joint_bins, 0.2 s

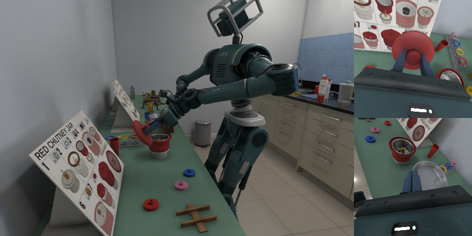R joints 50 46 -86 129 8 -42 -157, 400 -9 165, 57 65 -50, 82 -36 46, 1. L joints 58 79 -78 115 30 -33 -121, 529 341 202, 81 -13 -57, -15 -99 0, 36. Torso joints 444. Base. Camera 557 1110 463, -18 -95 -27, -98 18 0

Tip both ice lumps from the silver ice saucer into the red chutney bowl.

134 108 113 137 119 108 136 0 128 128 128 128 128 128 128 51 128 128 128 128
